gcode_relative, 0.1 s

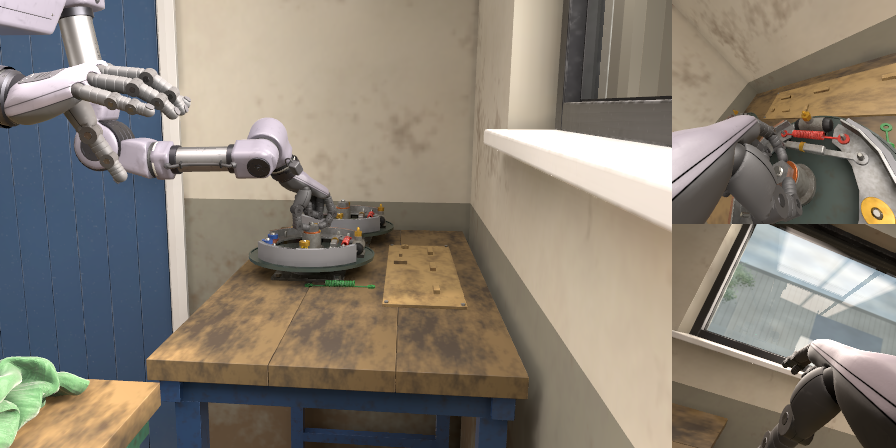R 381 -257 310, 70 26 -67, 71 -17 68, 96, tips 15 -12 123, 26 105 124, 5 106 125, -16 106 122, -40 102 103. L 478 349 85, -1 1 -100, -68 -73 0, 12, tips 19 -27 109, 22 -63 109, 5 -45 63, -12 -43 55, -28 -40 51. Base. Camera 670 -926 346, -11 98 -19, 99 11 0

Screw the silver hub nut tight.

T2 G91 G1 X-0.1 Y0.3 Z0.9 A0.0 B0.0 C-5.6 S0.0
